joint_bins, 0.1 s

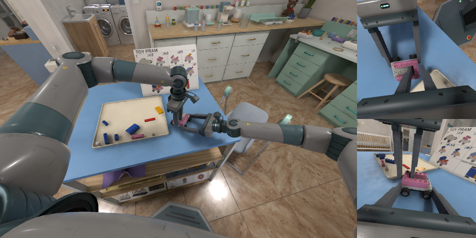R joints 70 35 -104 104 -29 -1 -84, 594 68 821, 25 90 -34, 96 -27 0, 95. L joints 90 30 -98 108 -93 82 -27, 563 106 857, 1 0 -100, -96 26 0, 30. Torso joints 656. Base. Head 12 49. Camera 132 16 1378, 64 13 -75, 20 -98 0

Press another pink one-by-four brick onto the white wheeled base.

128 128 128 128 128 128 128 169 128 128 128 128 128 128 128 63 128 128 128 128 128 128
